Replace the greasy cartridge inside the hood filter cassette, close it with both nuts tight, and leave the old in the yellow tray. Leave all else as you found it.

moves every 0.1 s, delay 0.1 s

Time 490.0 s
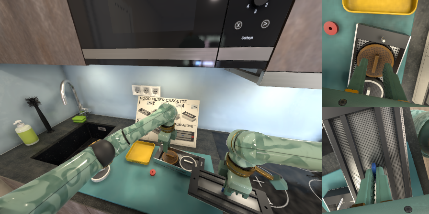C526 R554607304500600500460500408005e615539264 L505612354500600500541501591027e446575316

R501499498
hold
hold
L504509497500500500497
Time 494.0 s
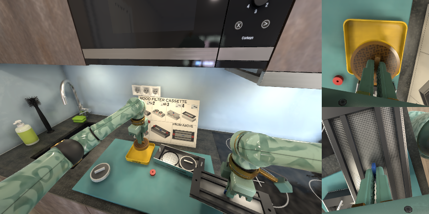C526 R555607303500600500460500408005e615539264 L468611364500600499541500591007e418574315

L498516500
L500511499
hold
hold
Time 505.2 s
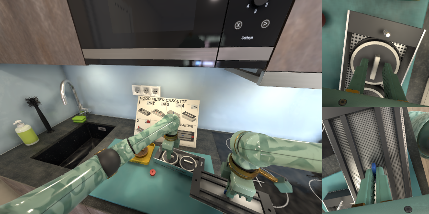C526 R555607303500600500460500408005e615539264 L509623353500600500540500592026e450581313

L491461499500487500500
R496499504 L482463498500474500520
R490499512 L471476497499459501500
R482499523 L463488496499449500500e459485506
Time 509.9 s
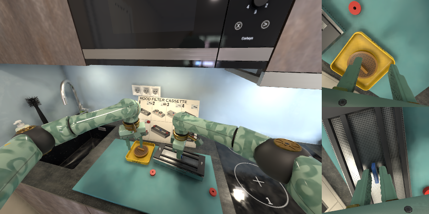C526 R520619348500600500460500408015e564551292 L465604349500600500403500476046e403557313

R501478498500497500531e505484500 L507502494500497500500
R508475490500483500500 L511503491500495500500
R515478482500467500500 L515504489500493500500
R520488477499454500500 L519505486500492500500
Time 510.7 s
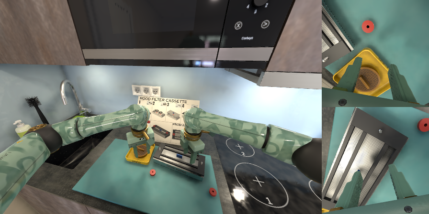C526 R530609337500600501540501408046e583548287 L476607341500600501408500460046e408558316

R523503471498444500500 L518506486500492500500
R523503472498443500500 L516507488500493500500
R523503472498443500500 L513509489500494500500
R523503473498445500500 L509511492500495499500
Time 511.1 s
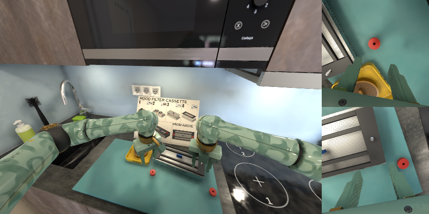C526 R541610324500600500597500477046e599556278 L484611335499600500415499448046e415559318

R522504474499447500500 L506513495500497499500
R517508479499452500500 L503513498
R513513484499459500500 L501512499
R507517492499469500500 L499510500
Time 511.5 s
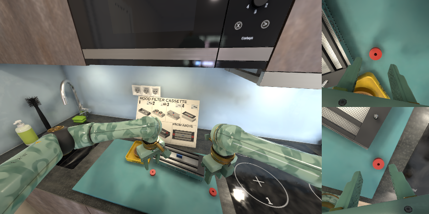C526 R548611315500600501591500541046e606562271 L487616333500600500417500445046e416562318

R502518497499478500500 L499508500
R500514499499485500500 L500505500
R500509499500490500500 L500504499
R500505500
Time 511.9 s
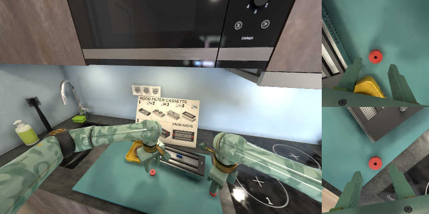C526 R550618313500600500571500571046e607569268 L487619333500600500417500445046e416564317

R500501500500499500500
hold
hold
R499508499 L500508500
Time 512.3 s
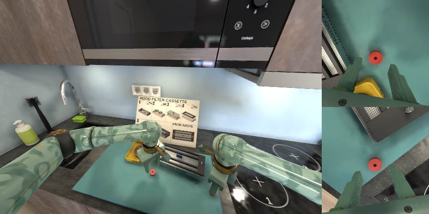C526 R550620313500600500568500574046e607570267 L487620333500600500417500445046e416564317

R499516499 L500516500
R499519499 L500519499e502515496
R500517500 L500517499
R500513500 L500513500500499500500
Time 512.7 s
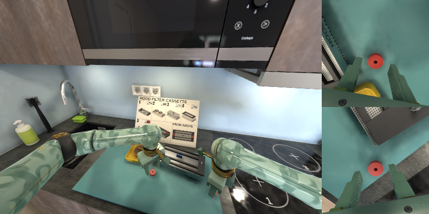C526 R550626313500600500568500574046e605574266 L487626333500600500416500445046e416570316

R499509499 L500509500
hold
R500501500
R500500500
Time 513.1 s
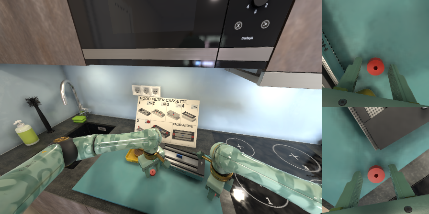C526 R550629313500600500568500574046e605576265 L487630333500600500417500444046e416571315

R500500499500500500468 L500500500500500500468
hold
hold
hold
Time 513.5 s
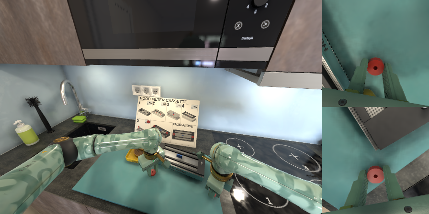C526 R550630313500600500568500574026e605576265 L487630333500600500417500444026e417571315

R500494500 L500494499
R500485500 L500484499
R500475500 L500472499
R500466499 L500463499
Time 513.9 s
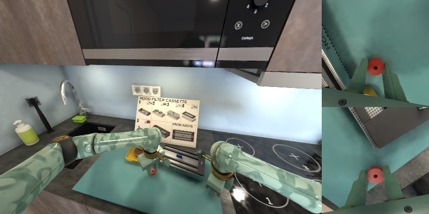C526 R550627313500600500568500574026e605574266 L487627333500600500417500444026e416569316

R500463503 L501461505
R498465511 L504466514500498500500
R496474521 L507477525500495500500
R494487530 L510490533500493500500e519496506
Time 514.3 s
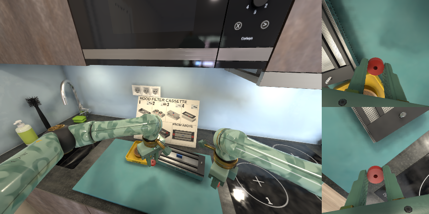C526 R550611316500600500568500574026e605563272 L488611337500600500418500442026e419558320

R493497534 L511498535500493500500e522502505
R493500533 L511501534500494500500e523503504
R494499529 L510501530501494500500
R495500523 L508501524501495500500
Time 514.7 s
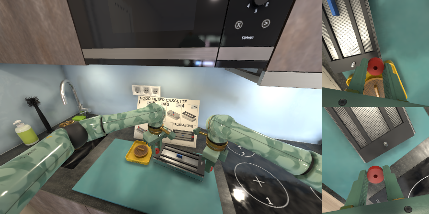C526 R547609329500600499568501574026e596562278 L492609351500600499424499435026e428558321

R496500518 L506500518501496500500
R497500513 L504500513
R499500507 L502500508501499499500
R499500502 L501500503
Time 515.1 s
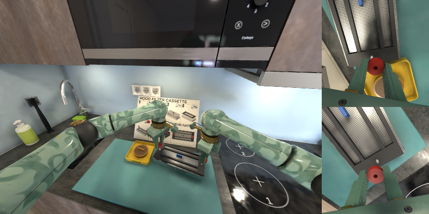C526 R546609336500600499568501574026e591562281 L495610359499600500427499431026e433558321

hold
hold
hold
R500505501 L500505500
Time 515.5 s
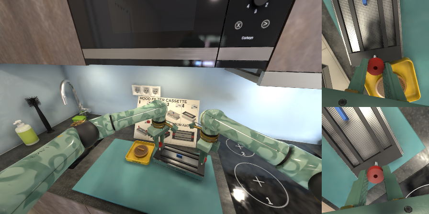C526 R545610337500600500568500574026e591562281 L495610359500600500428500431026e433558322

R499510503 L501511500
R499512502 L501513500
R499511501501500500500 L500512500
R500510500 L500510500
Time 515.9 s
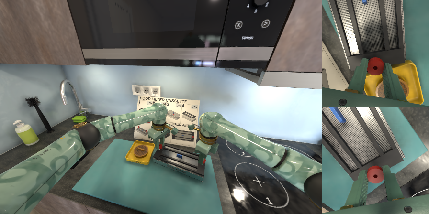C526 R545614338500600500568500574026e590565281 L495615359500600500427500431026e433561321

R500509499501504500500 L500508499500503500500
R500506499500523500500 L499505500500522500500
R500502500500543500500 L499503500501544500500
R500501499501554500500 L499503500501556500500
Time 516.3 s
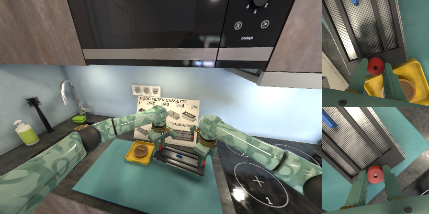C526 R545617338500600500587500549026e590565281 L495616360500600500410500456026e434563321

R500502499501557500500 L499503500501558500500
R500502499501558500500 L499503500501558500500
R500502499500557499500 L499503500501558500500
R500502499500557499500 L498503500501557500500
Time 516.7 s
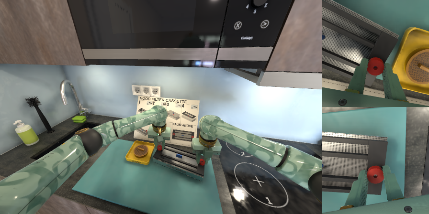C526 R545616338500600500595500470026e591561282 L495616360500600500407500537026e435566320

R499502499500557500500 L498503500501557500500
R499502499500557500500 L498503500500558500500e503513496
R499502499501557499500 L498503500500558500500
R499502499501557499500 L498503500501558500500
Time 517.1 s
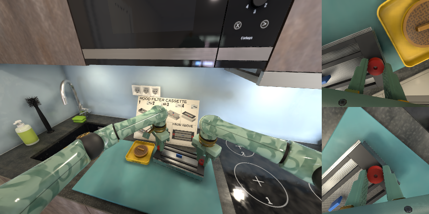C526 R545616338500600500552500415026e592557282 L495616360500600500456500590026e436569319

R499502499500557500500 L497503501501558500500
R499502499500557500500 L497503501501557500500
R499502499501557500500 L497503501501557500500
R500502499501557500500 L497503501501558500500
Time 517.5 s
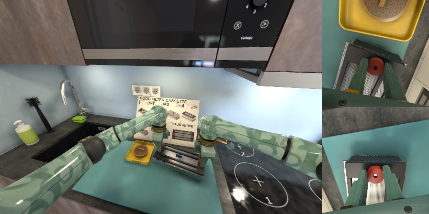C526 R545616338500600500463500407026e592551283 L495616359500600499546500589026e437573318

R500502499501557499500 L497503501501558500500
R500502499501557499500 L497503502502558500500
R500502500501557499500 L497503502502557500500e504511495
R501502500501557499500 L497503502502557500500
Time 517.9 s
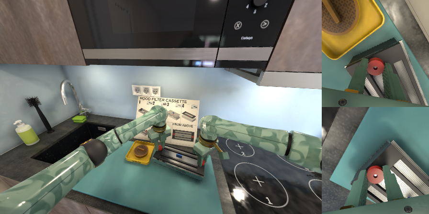C526 R545616338499600500411500454026e592548283 L496616359500600499594500535026e438575317

R501502500501557499500 L498503502501557500500
R502502500500557498500 L498503502501558499500
R502502499500557498500 L498503502501558499500
R502502499500557498500 L498503502501557499500
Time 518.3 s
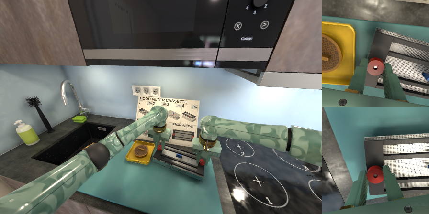C526 R545616338499600500406499534026e591543284 L496617360500600500589500455026e440578316

R503502499500554498500 L498503502501553500500
R503502499500535498500 L498502502501534500500
L498502501501514500500
hold
